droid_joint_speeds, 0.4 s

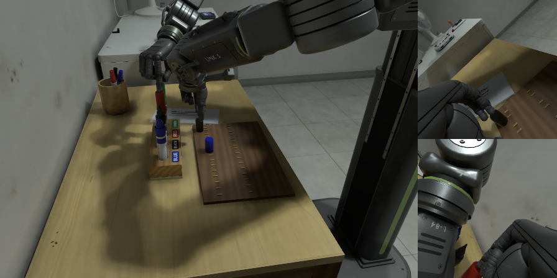R joints 86 32 -113 92 46 -6 47, 568 10 915, 16 36 -92, 57 72 39, 0, tips 18 37 67, 15 38 104, 5 36 63, -8 34 56, -19 32 50. L joints 79 25 -108 84 116 -40 -54, 471 -2 835, -5 -1 -100, 9 100 -1, 30, tips 13 -17 105, 20 -60 105, 5 -61 105, -8 -34 55, -18 -32 50. Torso joints 736. Base. Camera 555 682 1195, -13 -83 -54, -99 16 -1

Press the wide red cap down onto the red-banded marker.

[0.44, -0.43, -0.69, -0.50, 0.32, 0.57, 0.28, 1.00, 0.000, 0.000, 0.000, -0.003, 0.015, 0.006, 0.000, 0.000, 0.000, 0.000, 0.000, 0.000, 0.000, 0.000, 0.000, -0.02, -0.25, 0.01, -0.20, 0.08, -0.14, -0.32, 0.62, 0.000, 0.000, 0.000, 0.000, 0.000, 0.000, 0.000, 0.000, 0.000, 0.000, 0.000, 0.000, 0.000, 0.000, 0.000, 0.002, 0.000, 0.000, 0.000]
